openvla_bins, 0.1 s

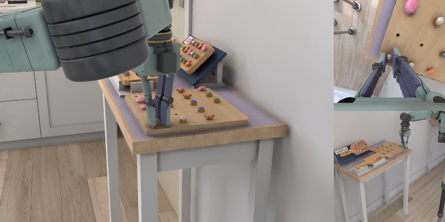R -21 10 852, 1 94 34, 80 -21 56, 13. Camera 317, 0 -94 -34

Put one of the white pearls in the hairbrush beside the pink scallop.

128 121 125 128 128 128 0
